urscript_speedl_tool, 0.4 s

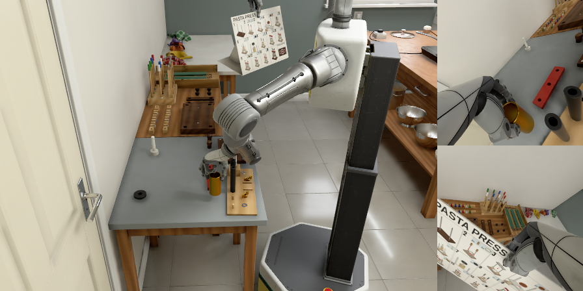R 208 445 2138, 17 97 -16, -71 23 67, 0, tips 17 44 133, 25 56 136, 7 56 135, -11 46 60. L -19 887 1252, 0 100 0, 94 0 -33, 41, tips 14 -22 134, 26 -78 135, 7 -80 135, -11 -44 63. Base. Camera 1007, 0 51 86, 100 0 0

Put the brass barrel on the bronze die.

speedl(in_tool([-0.001, 0.002, 0.000, 0.00, 0.00, 0.00]), a=5) # right
rq_move(255) # right
set_thumb([0.000, 0.000, 0.000]) # right
set_index([0.000, 0.002, 0.002]) # right
set_middle([0.000, 0.000, 0.000]) # right
set_ring([0.000, 0.000, 0.000]) # right
speedl(in_tool([0.193, -0.074, -0.118, 0.00, -0.01, 0.12]), a=5) # left
rq_move(191) # left
set_thumb([0.000, 0.000, 0.000]) # left
set_index([0.000, 0.000, 0.000]) # left
set_middle([0.000, 0.000, 0.000]) # left
set_ring([0.000, -0.002, -0.005]) # left
set_base([0.000, 0.000, 0.000])
